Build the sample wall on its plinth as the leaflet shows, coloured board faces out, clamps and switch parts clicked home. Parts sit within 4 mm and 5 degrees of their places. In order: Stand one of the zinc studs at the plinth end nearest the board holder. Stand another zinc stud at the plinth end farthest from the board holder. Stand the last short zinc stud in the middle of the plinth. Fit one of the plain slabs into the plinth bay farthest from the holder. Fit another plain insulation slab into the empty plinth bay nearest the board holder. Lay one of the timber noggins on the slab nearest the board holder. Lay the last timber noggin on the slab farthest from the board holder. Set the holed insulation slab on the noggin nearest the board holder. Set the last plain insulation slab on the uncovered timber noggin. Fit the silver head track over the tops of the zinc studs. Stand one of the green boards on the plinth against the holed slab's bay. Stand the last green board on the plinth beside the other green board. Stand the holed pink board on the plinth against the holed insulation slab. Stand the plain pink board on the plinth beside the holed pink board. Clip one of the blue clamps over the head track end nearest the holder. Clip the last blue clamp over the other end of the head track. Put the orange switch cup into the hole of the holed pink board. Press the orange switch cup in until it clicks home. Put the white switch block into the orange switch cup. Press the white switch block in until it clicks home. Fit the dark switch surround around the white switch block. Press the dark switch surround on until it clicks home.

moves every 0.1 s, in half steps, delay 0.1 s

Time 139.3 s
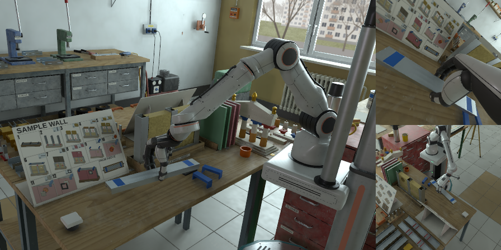C521 R482661530500600499442500581049t521530677i534601678m509601678r486558582l470558574e586537536

R514420565r500502498
R512420567502496498500
R513422571502496498500
R513424573500496500500
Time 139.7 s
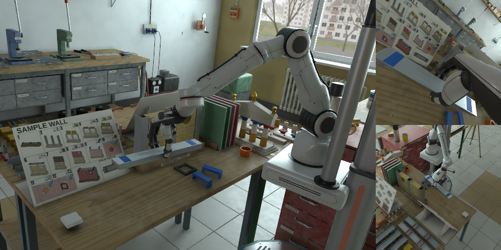C521 R484643544500600499438501579049t521530677i534601678m509601678r486560580l469559572e596528544

R514426575500496500500
R514428577502496500500
R513434579502496500500
R511438581500496500500
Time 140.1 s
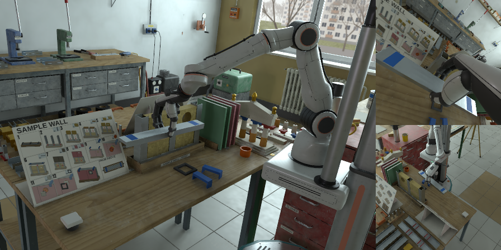C521 R486628561500600499436501577049t521530677i534601678m509601678r486560580l469559572e606522551

R512442583500496500500
R511448588502496500500
R510454594502496500500
R509464598500496500500
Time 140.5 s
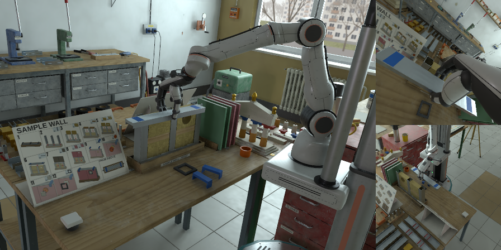C521 R488615579500600499433501574049t521530677i534601678m509601678r486560580l469559572e613519557

R507472601500494502500
R507482601502496502500
R506494597502498502500
R507502589502498502500
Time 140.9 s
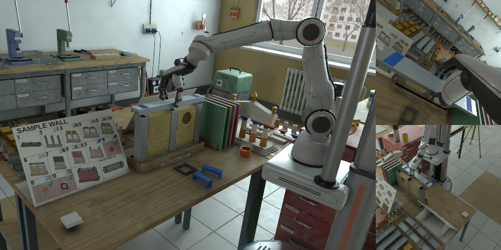C521 R489610601500600499430501572049t521530677i534601678m509601678r486560580l469559572e614519562

R506518566
R504528540
R503522516
hold
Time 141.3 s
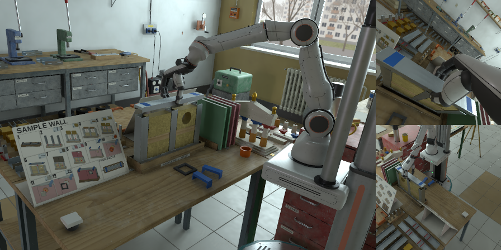C521 R489614616500600499429501571049t521530677i534601678m509601678r486560580l469559572e611520566

hold
hold
hold
hold
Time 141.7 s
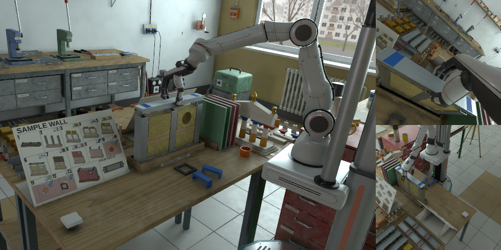C521 R489615617500600500429500571049t521530677i534601678m509601678r486560580l469559572e611520566

hold
hold
R504498499
hold
R504496499
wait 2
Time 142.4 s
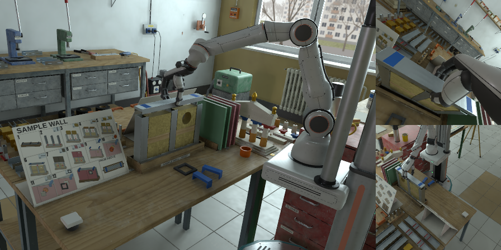C521 R490615617500600500429500571049t521530677i534601678m509601678r486560580l469559572e611520566

R499506506490500492500
R495516513483502485500
R494520511
R500514502
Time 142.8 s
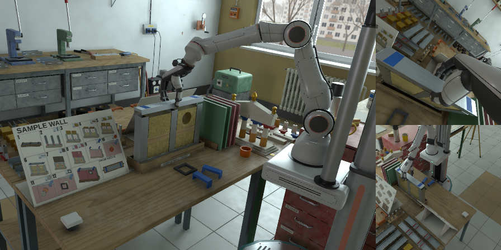C521 R489618618507599492430510571049t521530677i534601678m509601678r486560580l469559572e607522569

R506506499500500500500
R504502499
R506502499
R507500496500500502500
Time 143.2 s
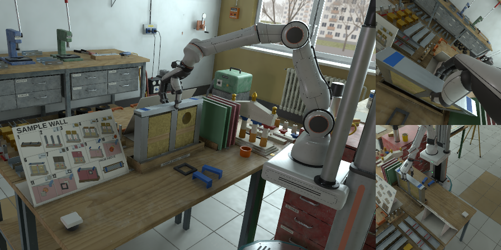C521 R489620618507599492430511571049t521530677i534601678m509601678r486560580l469559572e605523569

R509498496506500507500
R507500494510500510500
R507502494510500510500
R503502497508498507500
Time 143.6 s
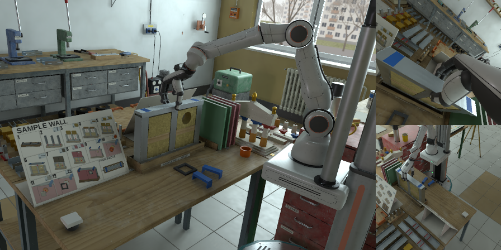C521 R490621617502600497430504571049t521530677i534601678m509601678r486560580l469559572e608522568

R502502500503498503500
R502502500
R504504501
R504504501
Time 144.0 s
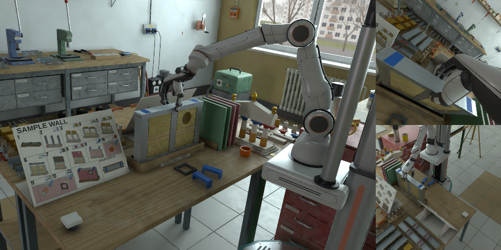C521 R490622617499600499430500571049t521530677i534601678m509601678r486560580l469559572e610521567

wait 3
R502496500
hold
hold
R504498501500500502500
